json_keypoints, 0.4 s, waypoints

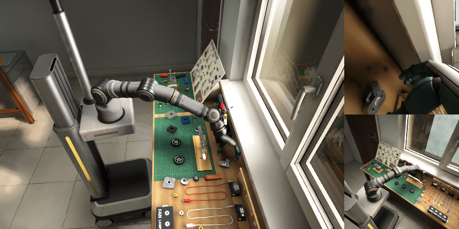R 598 -358 61, -23 -39 -89, 87 -50 -1, 70, tips 13 -2 105, 20 81 105, 5 80 105. Base. Camera 256 -1003 998, 10 72 -68, 98 -18 -5
{"arm": {"points": [626.3, -311.3, 168.4, 559.7, -335.4, 61.7, 637.3, -380.3, 61.1], "thumb": [12.7, -1.8, 104.7], "index": [19.8, 80.8, 105.3], "middle": [5.2, 80.4, 105.3]}, "base": [0.0, 0.0, 0.000]}

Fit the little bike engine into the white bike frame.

{"arm": {"points": [626.8, -311.8, 161.4, 560.4, -335.8, 54.4, 638.5, -381.0, 54.1], "thumb": [12.8, -2.3, 105.0], "index": [19.8, 80.7, 106.0], "middle": [5.2, 80.6, 105.3]}, "base": [0.1, -0.1, 0.000]}
